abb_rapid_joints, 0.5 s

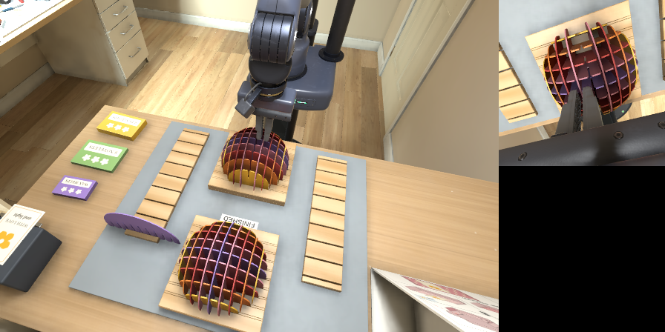R joints -2 26 99 0 55 3, 452 17 995, 0 0 -100, 0 -100 0, 6. Torso joints 542. Base. Camera 879 85 1441, -59 -14 -80, -25 97 2
MoveAbsJ [-2.5,26.2,99.0,-0.2,54.7,2.8], vmax, fine, tool0;
g_MoveTo 6.4;
Set_torso [542.0];
Set_base [0.0,0.0,0.0];

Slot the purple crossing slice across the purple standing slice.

MoveAbsJ [4.7,31.8,83.2,-0.2,65.0,19.8], vmax, fine, tool0;
g_MoveTo 24.4;
Set_base [-0.1,-0.1,0.0];
